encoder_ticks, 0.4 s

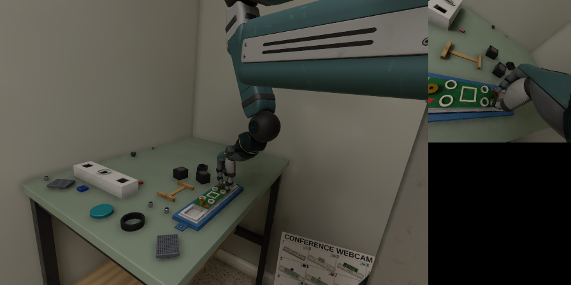R joints 2 76 134 -68 5, 372 6 838, 2 5 -100, 99 -10 2, 8, tips 13 30 125, 15 62 125, 6 44 72. Torso joints 837. Base. Camera -107 387 1133, 79 -55 -26, -55 -83 8
2073,2908,3577,1273,2101,8,13,30,125,15,62,125,6,44,72,837,0,0,2048

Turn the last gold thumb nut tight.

2003,2973,3576,1114,1562,5,15,35,125,16,59,125,6,44,74,837,0,0,2047
